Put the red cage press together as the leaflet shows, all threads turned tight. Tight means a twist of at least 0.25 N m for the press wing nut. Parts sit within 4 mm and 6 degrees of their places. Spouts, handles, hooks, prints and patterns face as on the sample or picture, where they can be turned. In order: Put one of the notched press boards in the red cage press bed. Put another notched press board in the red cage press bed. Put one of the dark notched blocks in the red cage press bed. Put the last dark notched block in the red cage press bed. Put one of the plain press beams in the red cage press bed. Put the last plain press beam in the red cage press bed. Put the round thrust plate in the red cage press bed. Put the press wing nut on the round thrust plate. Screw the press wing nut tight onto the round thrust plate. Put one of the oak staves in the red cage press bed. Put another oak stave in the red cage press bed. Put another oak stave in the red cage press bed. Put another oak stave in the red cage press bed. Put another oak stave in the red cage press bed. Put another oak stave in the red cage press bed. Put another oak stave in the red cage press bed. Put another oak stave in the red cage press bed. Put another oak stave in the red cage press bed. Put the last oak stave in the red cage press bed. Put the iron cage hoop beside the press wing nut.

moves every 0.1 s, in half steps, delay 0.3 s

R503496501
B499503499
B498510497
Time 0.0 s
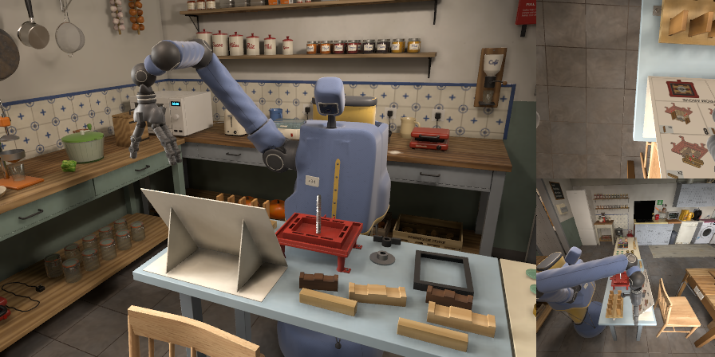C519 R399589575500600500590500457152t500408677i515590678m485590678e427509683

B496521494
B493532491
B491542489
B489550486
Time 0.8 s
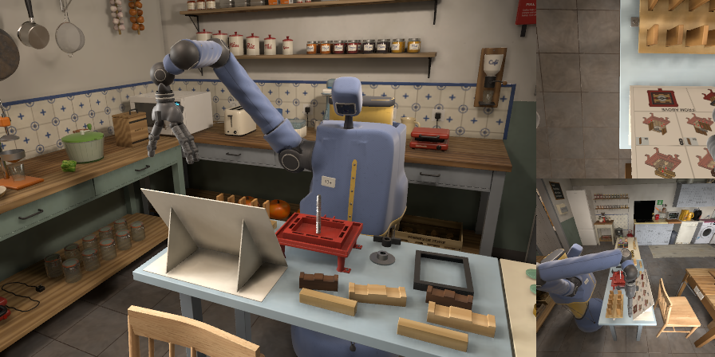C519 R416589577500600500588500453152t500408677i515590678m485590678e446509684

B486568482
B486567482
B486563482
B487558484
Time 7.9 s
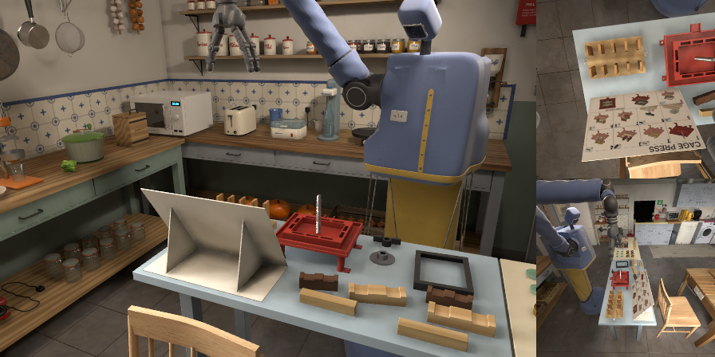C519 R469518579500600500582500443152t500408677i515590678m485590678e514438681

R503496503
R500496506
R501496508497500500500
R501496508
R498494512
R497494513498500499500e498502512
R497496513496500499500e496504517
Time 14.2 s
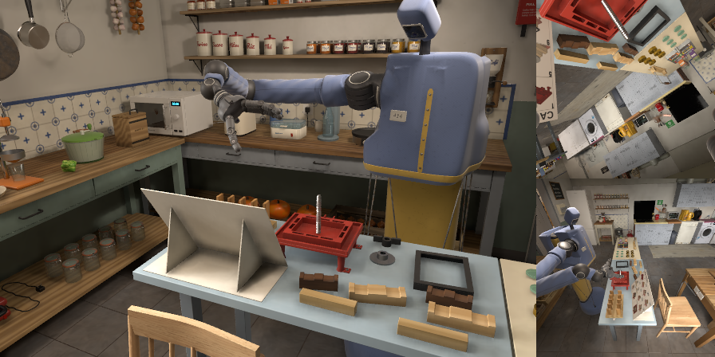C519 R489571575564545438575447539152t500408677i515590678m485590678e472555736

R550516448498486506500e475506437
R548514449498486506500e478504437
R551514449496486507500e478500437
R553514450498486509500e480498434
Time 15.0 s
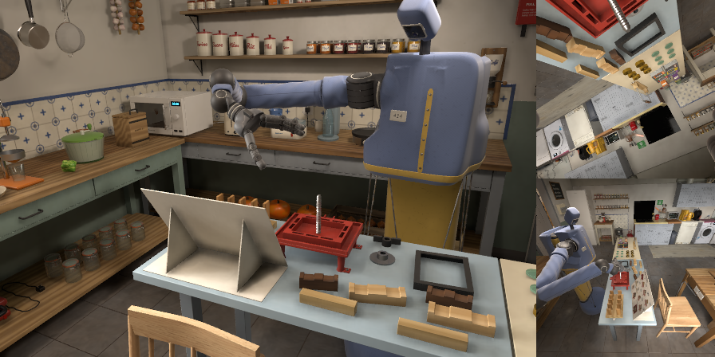C519 R508579553573547451568455557152t500408677i515590678m485590678e462559708

R551510462500484513500e489474433
R549508463500486513500e492472435
R548510468500486513500e494468440
R547506469500486513500e496462439
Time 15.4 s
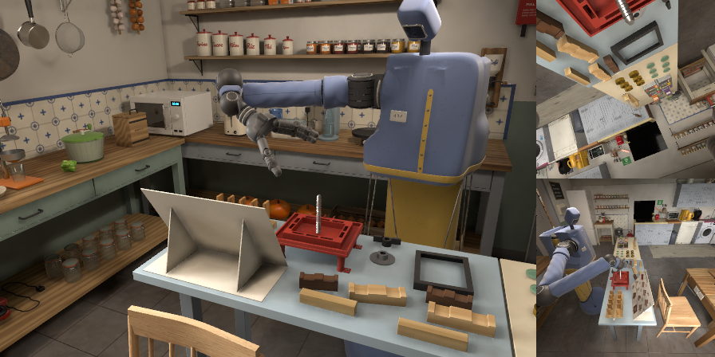C519 R519582544574553459564460565152t500408677i515590678m485590678e458555693

R545512472501486514500e499460439
R542508472500486516500e499456442
R539510476500486516500e503454444
R537510479500488516500e506458447
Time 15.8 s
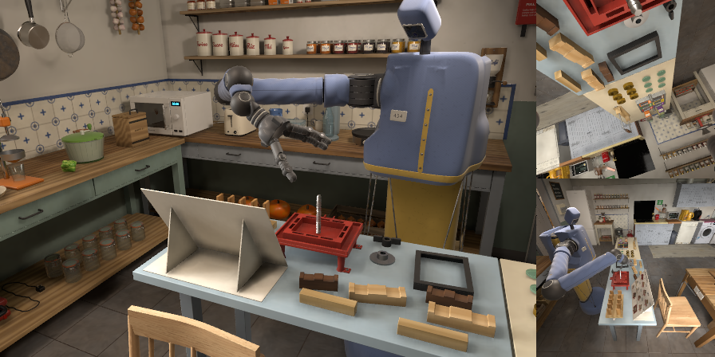C519 R528585537573559467560466572152t500408677i515590678m485590678e457548679

R532508480501488517500e506456447
R530508483501488517500e509450450
R527508484501488517500e511448449
R524508487501488517500e513446454
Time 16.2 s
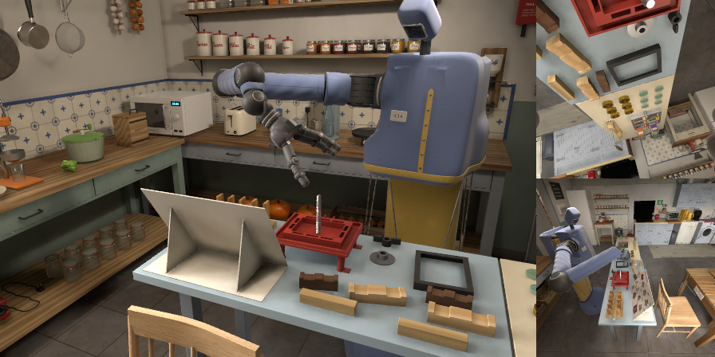C519 R535588532569567474556472578152t500408677i515590678m485590678e457539667

R520508488502488520500e515444455
R518508489502490520500e515444460
R513506490501490517500e518448460
R509506492501490517500e518446466
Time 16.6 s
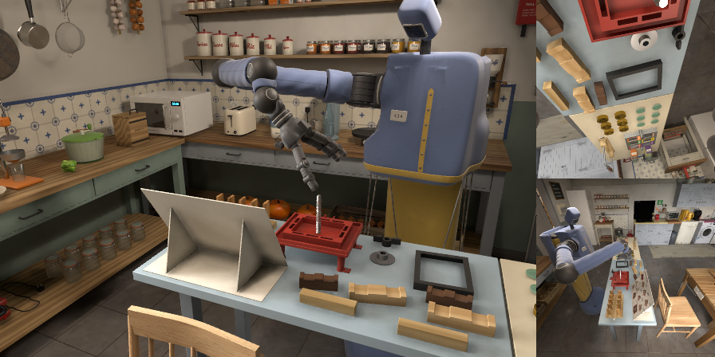C519 R540591529563575481552478582152t500408677i515590678m485590678e460528656

R506506492503490518500e520446464
R505504494503492518500e522444468
R501504496503492518500e523448470
R500502497503492518500e523448473
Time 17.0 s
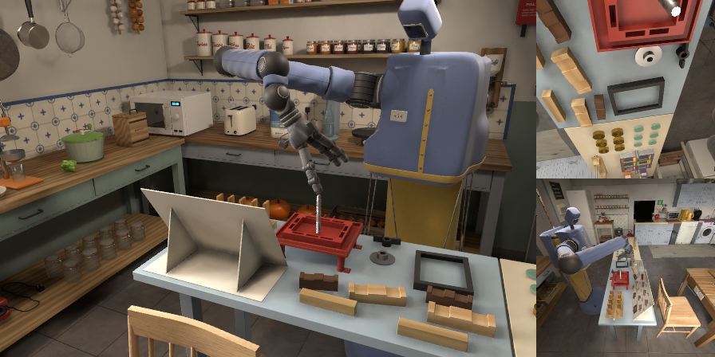C519 R541593527555582486548483586152t500408677i515590678m485590678e463516648

R497500497501494517500e524450475
R494498498501494517500
R492500501501494517500e527452478
R490498499501494517500
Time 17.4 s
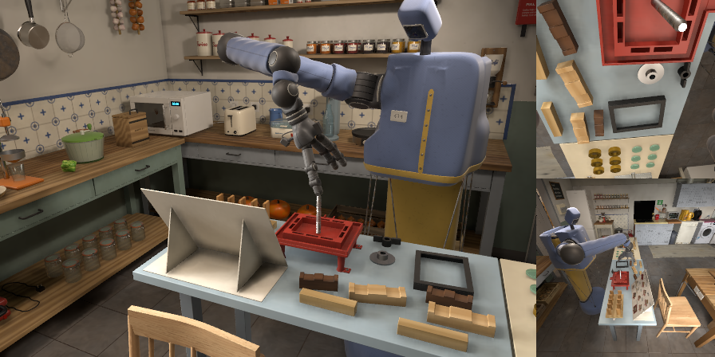C519 R540594526545589490545487588152t500408677i515590678m485590678e468505641

R490496499501494517500e530452481
R487496500503494515500e530452481
R486494501503496515500e528454482
R486492501503496515500e526460485
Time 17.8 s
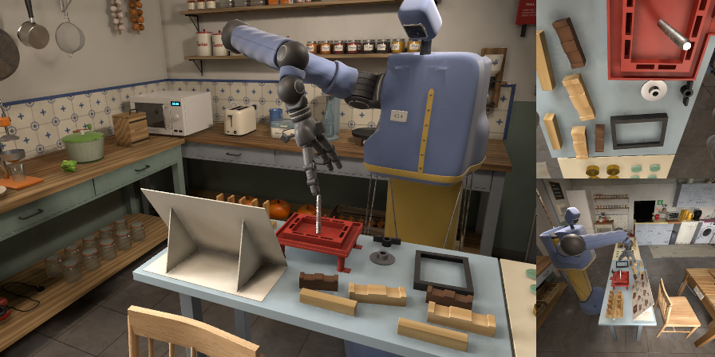C519 R537594526535593493542491590152t500408677i515590678m485590678e473494637

R485494503503496515500e524464487
R485492503501496514500e526464488
R485490503501498514500e525466489
R485490503502498513500e525468489
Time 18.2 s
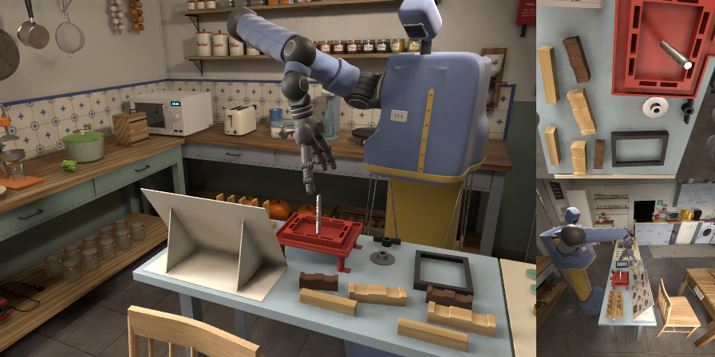C519 R533594526525597496540494592152t500408677i515590678m485590678e479485634

R485490503502498513500e522472490
R485490503501498511500e522472493
R486490504501498511500e522474493
R486490504502498510500e519476493
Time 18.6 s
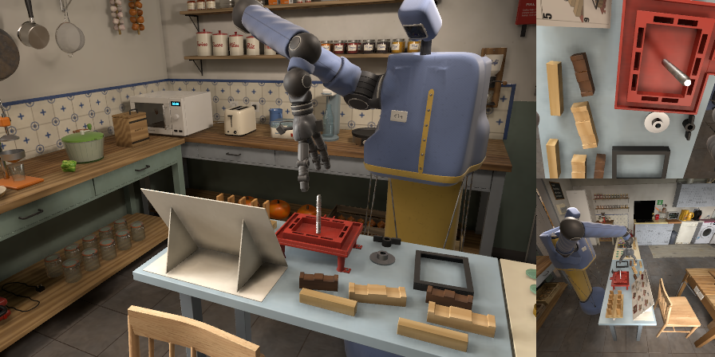C519 R529593527517599497538496592152t500408677i515590678m485590678e485477632

R487490502502498510500e518480491
R489490501501498508500e516480493
R490490502501498508500e514484496
R492490504501498508500e513486498
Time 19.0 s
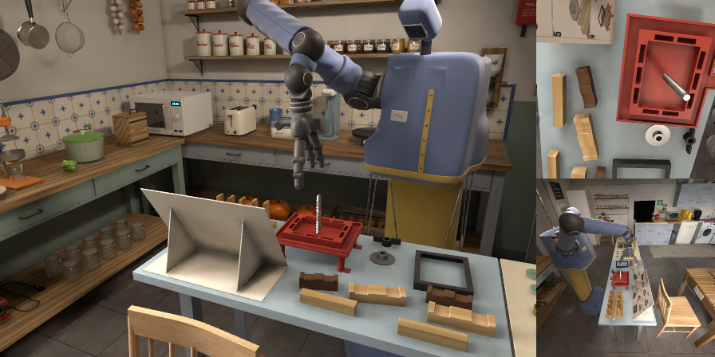C519 R525591528510600499537498593152t500408677i515590678m485590678e489471631

R493492505502500507500e511488496
R493490505500500506500e511488496
R493492502500500506500
R496494502
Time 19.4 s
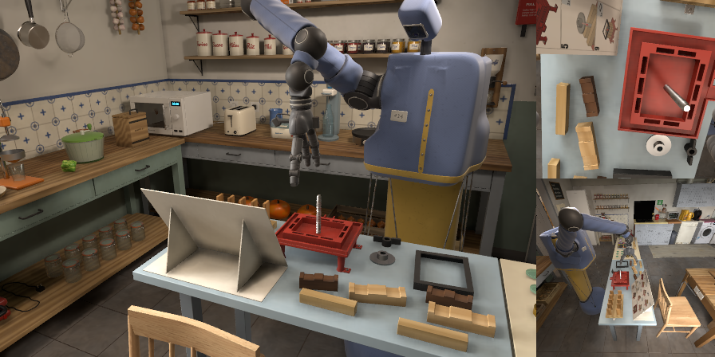C519 R522590528504600499536499593152t500408677i515590678m485590678e493467630

R499494502500500503500
R499494502
hold
R502496501502500501500
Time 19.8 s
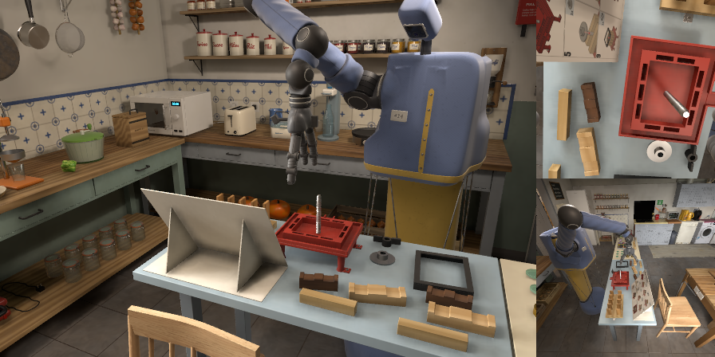C519 R520589529501600500536500593152t500408677i515590678m485590678e495464630

hold
hold
hold
hold
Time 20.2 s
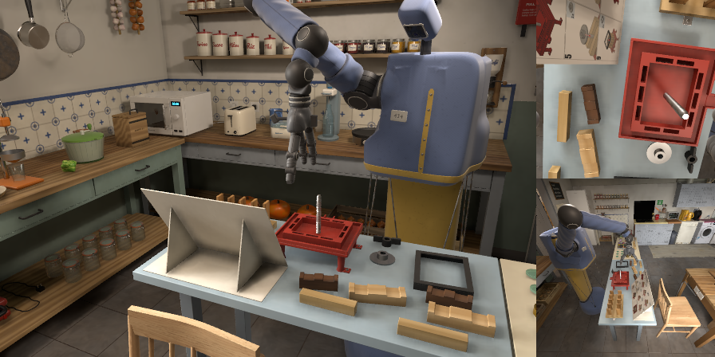C519 R520588529500600500536500593152t500408677i515590678m485590678e495464630

hold
R507496501
R507494501
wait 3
R510506495500502500500e488520490
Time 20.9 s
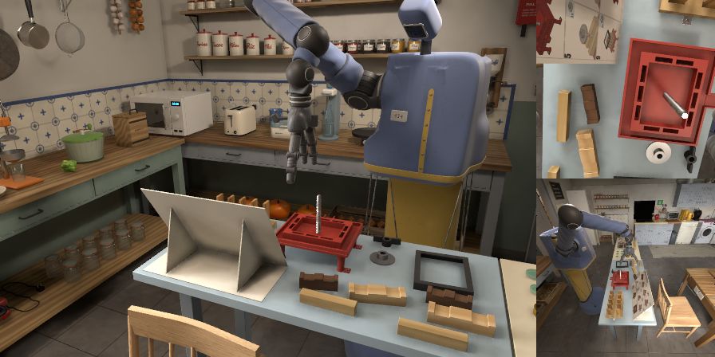C519 R520588529500600500536500593152t500408677i515590678m485590678e496463630

R519516487500508500500e477540478
R533532473500516500500
R545546462500526500500
R560560451500538500500
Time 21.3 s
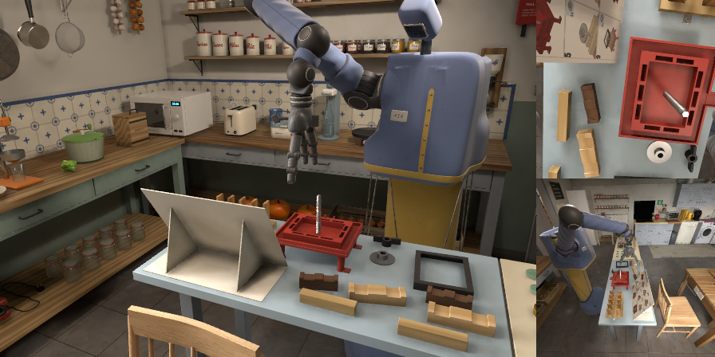C519 R521589528500600500537500593152t500408677i515590678m485590678e495464629

R568570442499546502500
R569574440499554502500
R570576439498558499500e515562408
R569576440498562499500
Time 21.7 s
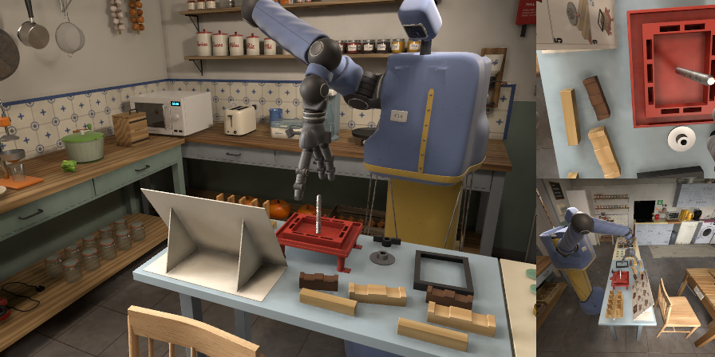C519 R530600519500600501557499582152t500408677i515590678m485590678e494473617

R572576440498564499500
R572576440498562499500
R570574439500560500500e530576415
R569574440499558502500e537570419
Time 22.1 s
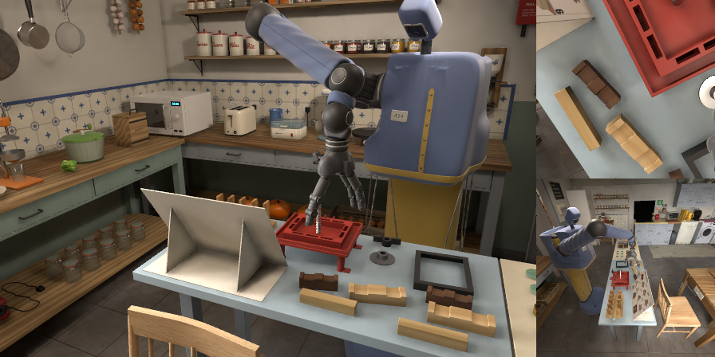C519 R544616506500600501586500551152t500408677i515590678m485590678e498485598

R566572443497554500500
R557564451497544500500
R548556459498534499500
R541548467498526499500
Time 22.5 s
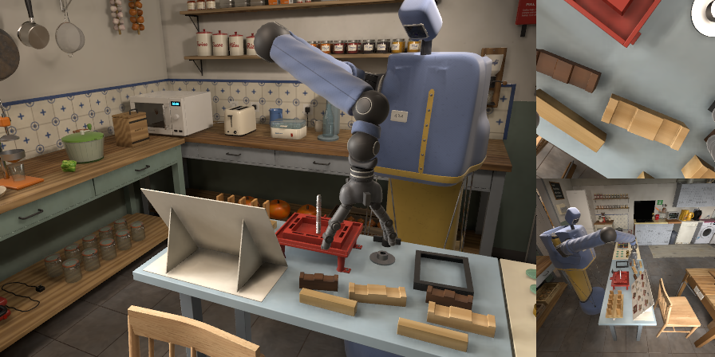C519 R558633493500600501600500510152t500408677i515590678m485590678e505500579

R531540476497520500500
R520528486499512502500
R512518492500506500500
hold
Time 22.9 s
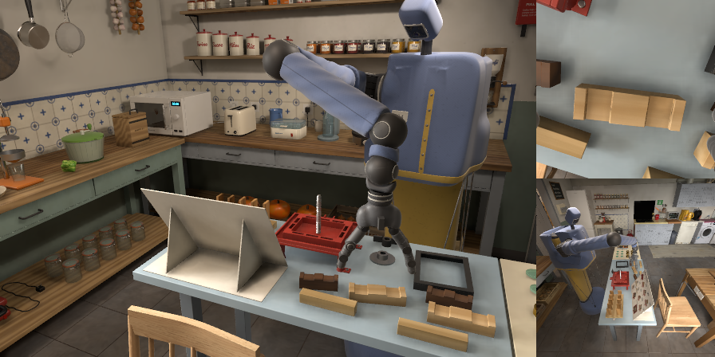C519 R568645485500600501599500486152t500408677i515590678m485590678e511513568

hold
hold
hold
R500508500e503504497
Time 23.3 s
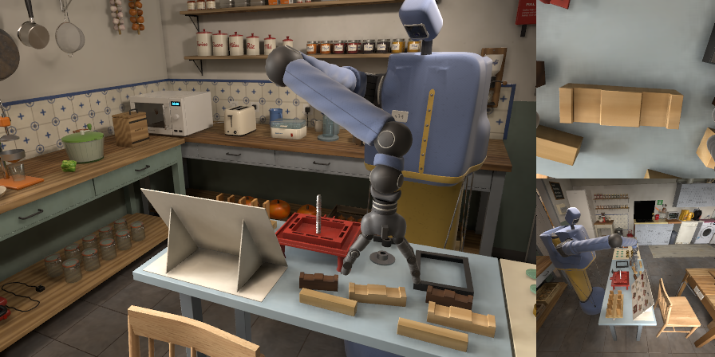C519 R569648483500600501598500481152t500408677i515590678m485590678e513517564

R500518500
R498532499
R497540500
R497542500
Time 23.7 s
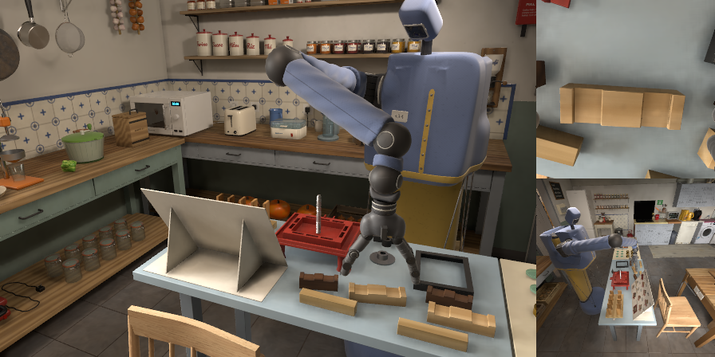C519 R569650483500600500598500481152t500408677i515590678m485590678e513517564

R499536502
R502524501
R504516501
hold
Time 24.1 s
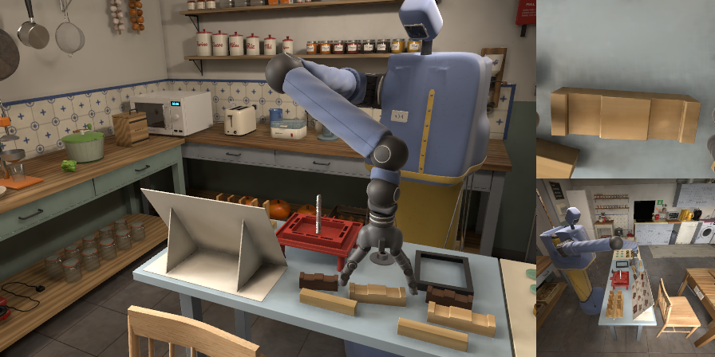C519 R568658483500600501598500482152t500408677i515590678m485590678e513522563

R503500500
hold
R502498501
hold
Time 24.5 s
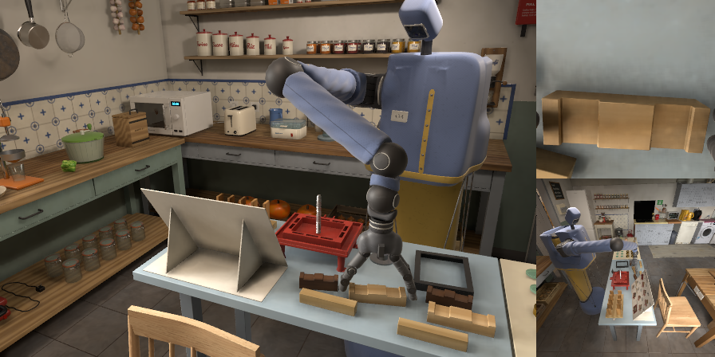C519 R568661483500600500598500482152t500408677i515590678m485590678e513525562

hold
Rt500508500i500492500m500492500
Rt500512500i500488500m500488500
Rt500507500i500498500m500498500
Rt500507503i500497502m500497502
Rt500520506i500485505m500485505
Rt500532506i500472506m500472506
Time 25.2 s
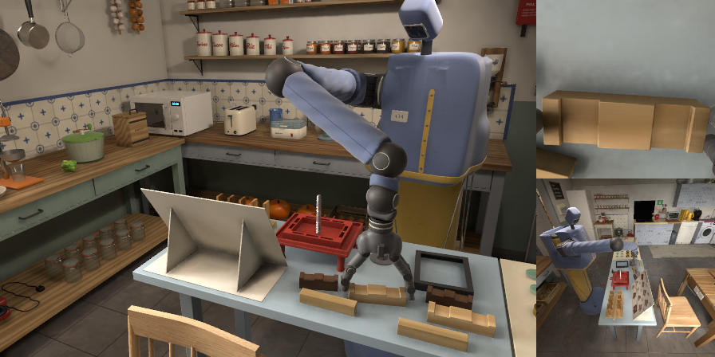C519 R568661483500600500598500482146t500415677i515583678m485583678e513525563

hold
Rt500534504i500472504m500472504
R503492500m500473504
R503478500
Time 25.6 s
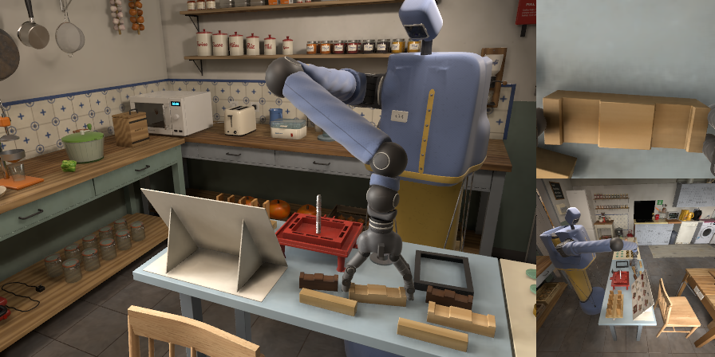C519 R568661483500600500598500482143t500417678i515583680m485582680e513525563

R499452504499502502500i500474504e497470510
R494424513499504502500e490452521
R484406531500506500500e476440537
R468404554501510498500
R451418574501510498500
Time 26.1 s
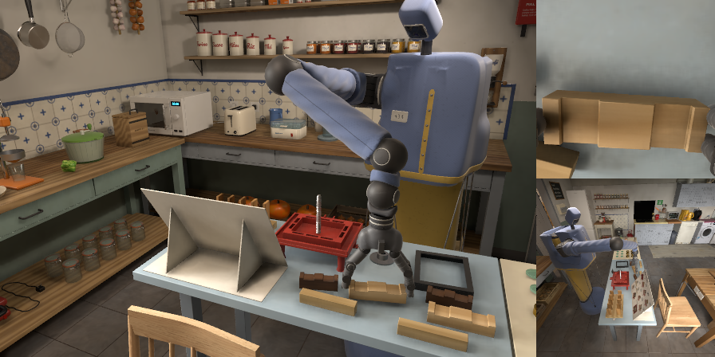C519 R568657483500600500598500481142t500417678i515582679m485582679e513522564

R439438590501512498500
R433458598502512501500e428472591
R430468604502512501500e433474595
R432472605503512500500e432480602
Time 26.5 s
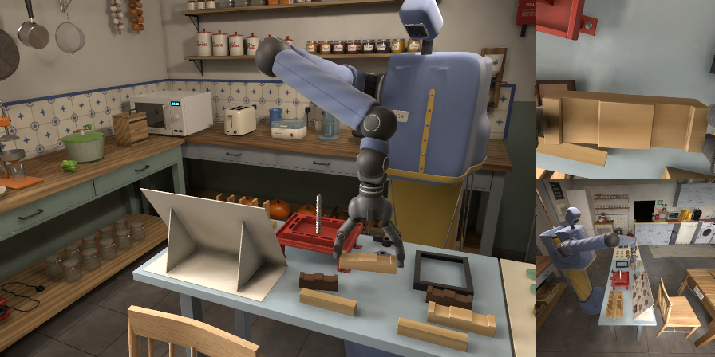C519 R561638493500600499597499475142t500417678i515582679m485582679e503510576

R432474605503512500500e432492605
R435482602503510500500e439496603
R443492596503510500500e448500595
R457504582503508500500
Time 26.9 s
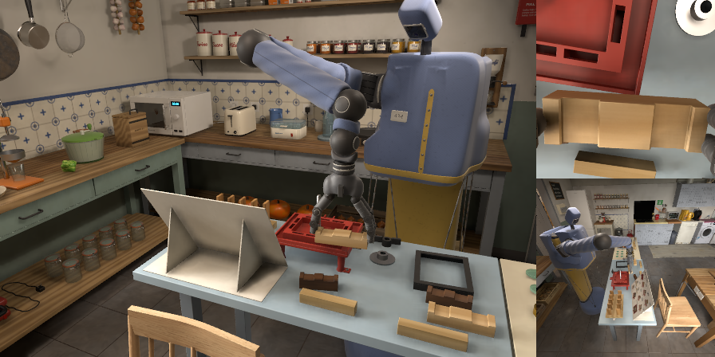C519 R547631514500600499594499467142t500417678i515582679m485582679e488504597

R473518563502506501500
R488524542
R498522524
R502512513
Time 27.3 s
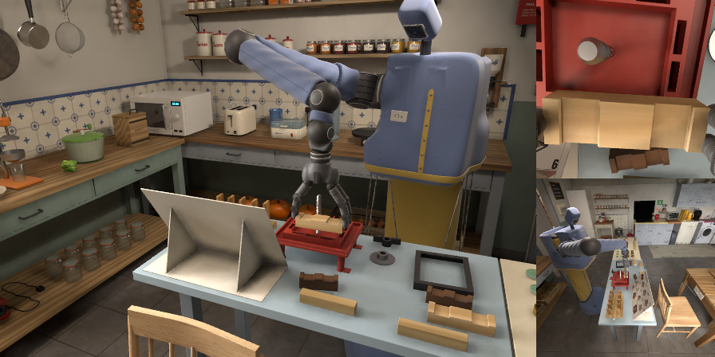C519 R535630534501600499592499460142t500417678i515582679m485582679e477503617

R503504505
hold
hold
R505506507502502501500
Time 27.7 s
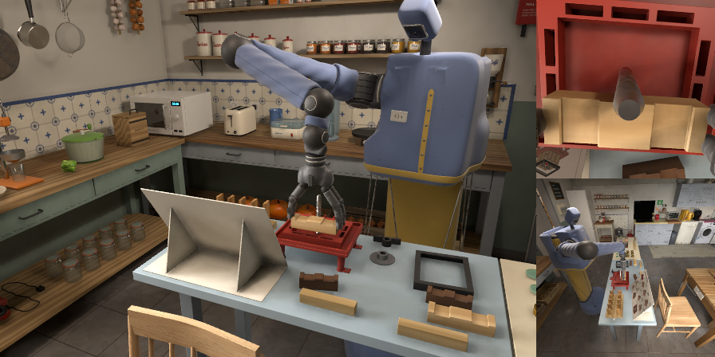C519 R533634541501600500591499459142t500417678i515582679m485582679e474507621

R507516514
R505526512
R503528505e495518496
R503526500
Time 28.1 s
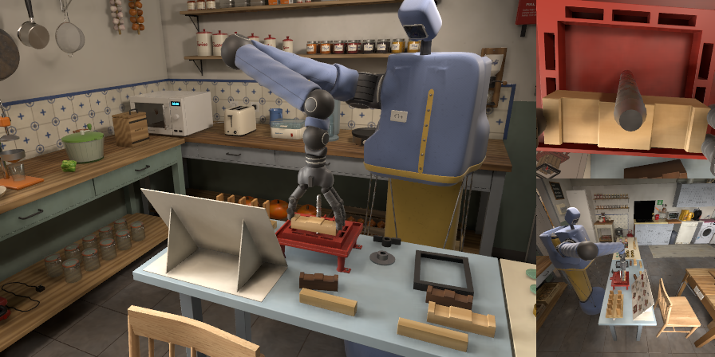C519 R533636542500600500591500458142t500417678i515582679m485582679e474507621

R503518500
R503510503
R503500503
hold
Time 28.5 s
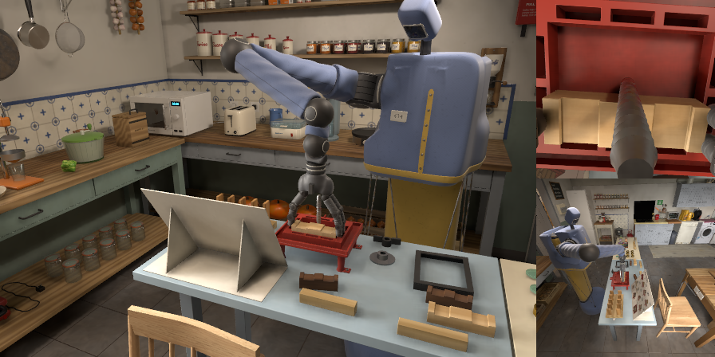C519 R533642543500600501591500458142t500417678i515582679m485582679e473510619

hold
Rt500525504i500480504m500480504
Rt500508502i500493502m500493502
Rt500499500i500501500m500501500
Rt500498500i500502500m500502500
Rt500498500i500503500m500503500
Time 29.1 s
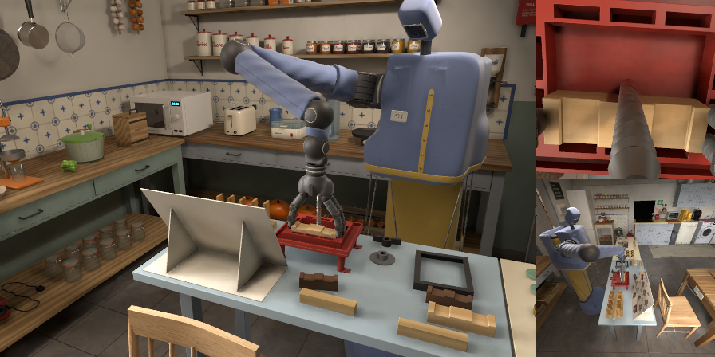C519 R533643543500600500591500458143t500417678i515582679m485582679e473511619

Rt500497500i500503500m500503500
Rt500494500i500504500m500505500
Rt500493499m500505499
Rt500495498i500502499m500504499
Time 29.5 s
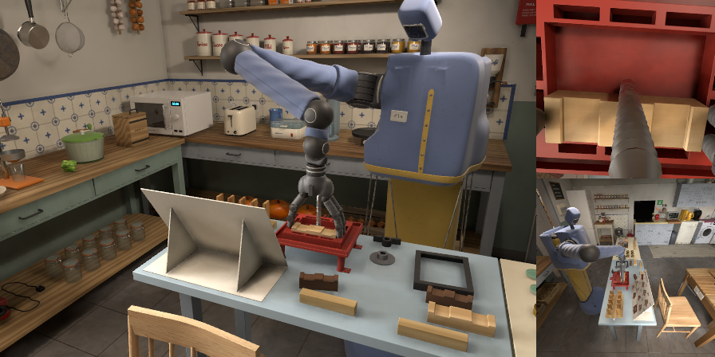C519 R533643543500600500591500458148t500414678i515585679m485585679e473511619

Rt500497498m500503499
R503496500m500501500
R503484500t500501500i500501500m500499500
R507468498t500502501
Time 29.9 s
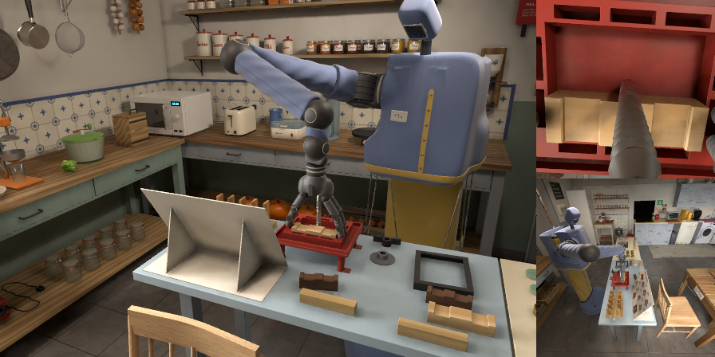C519 R533643543500600500591500458152t500407677i515589679m485590678e473511619

R518454489
R533452470e521470476
R556466443e536478439
R576486423e548494410
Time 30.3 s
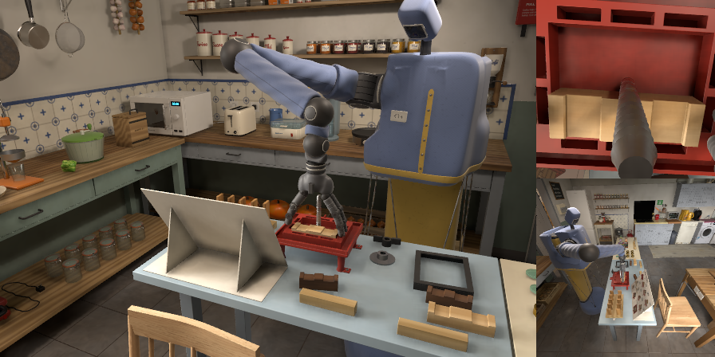C519 R533640543500600500591500458152t500407676i515590678m485590678e473510620

R589502410e557508393
R592510407e562512393
R590512409e563520398
R592512410498500499500e567522402
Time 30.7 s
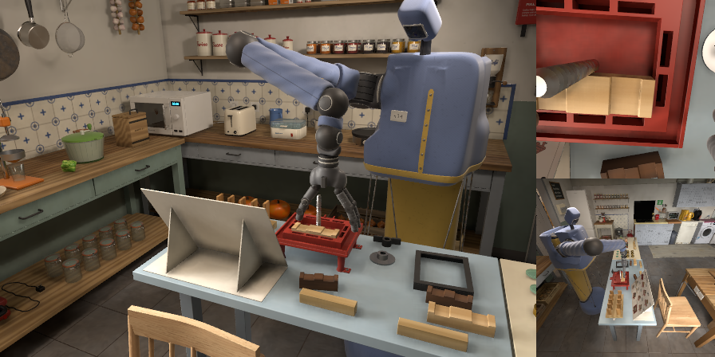C519 R543633532500600501591500458152t500408677i515590678m485590678e481505608

R592512410e572522406
R593514409e578524408
R592514407e582526412
R592512407e587524416
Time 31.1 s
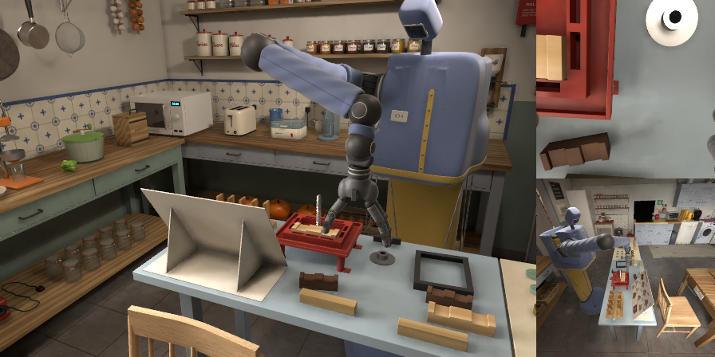C519 R562636512500600501591501458152t500408677i515590678m485590678e496508585

R590514409e587526422
R590514409e593528424
R590514409e596530430
R589514410e600530435
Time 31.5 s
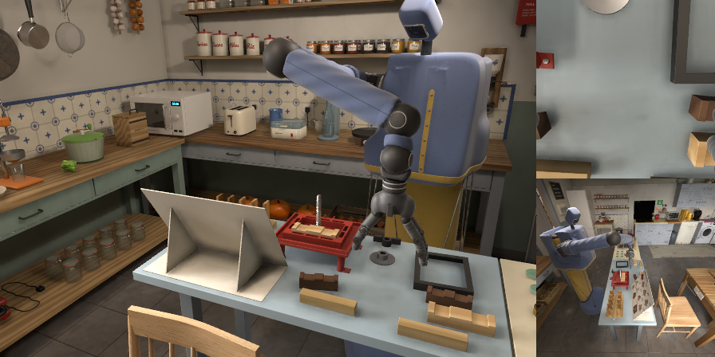C519 R581639492500600501591501458152t500408677i515590678m485590678e514512566

R584516416e599530442
R575514424
R559516440
R546516452
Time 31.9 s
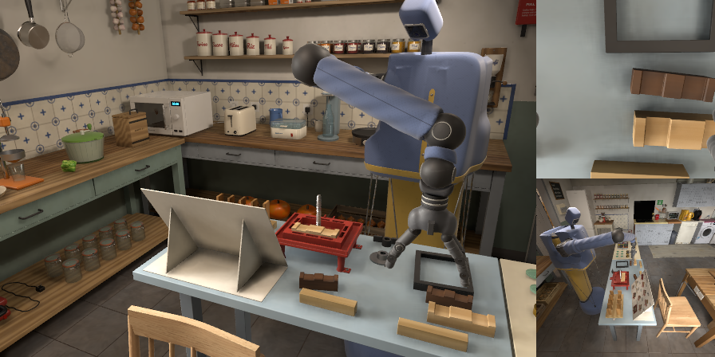C519 R599643473500600501591500458152t500408677i515590678m485590678e535517550

R530514471
R519510484
R507506495
hold
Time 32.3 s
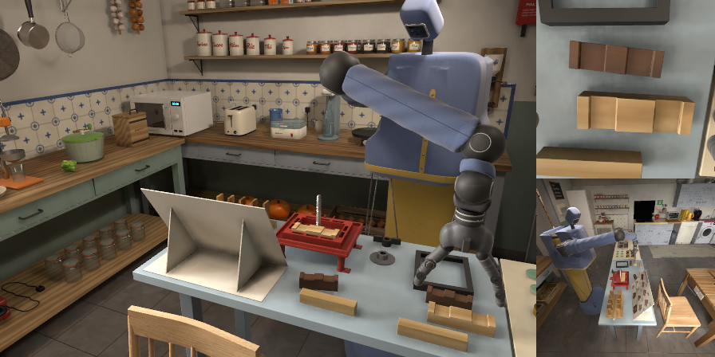C519 R612647459500600501591501458152t500408677i515590678m485590678e553523542

hold
hold
hold
hold
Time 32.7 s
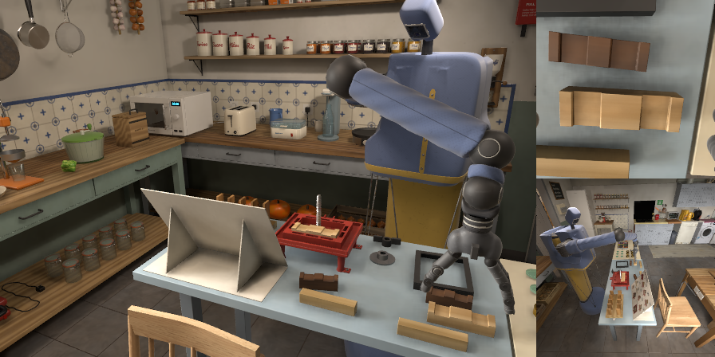C519 R614649457500600500591500458152t500408677i515590678m485590678e556524540

hold
R499498502
hold
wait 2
R499512502
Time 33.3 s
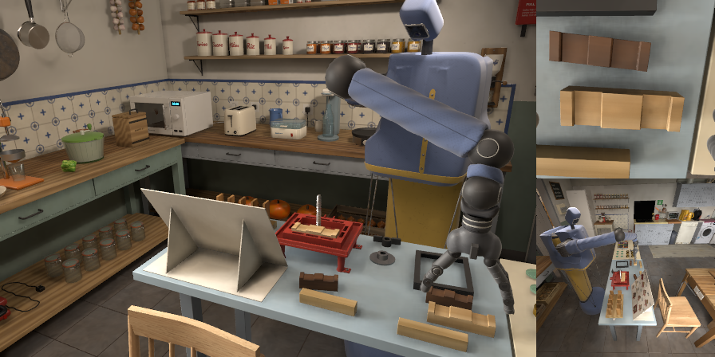C519 R614649457500600500591500458152t500408677i515590678m485590678e555524540

R496528499
R494544498
R494548498e502534494
R497542500e504526495
R500526503
